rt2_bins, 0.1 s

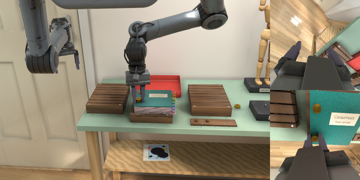R 218 -38 85, 0 0 -100, 24 -97 0, 25. L 410 333 147, 0 0 -100, 50 -87 0, 94. Base. Camera -773 -166 599, 90 13 -43, 12 -99 -4

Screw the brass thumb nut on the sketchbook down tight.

0 128 128 128 128 128 127 147 128 128 128 128 128 128 0 128 128 128
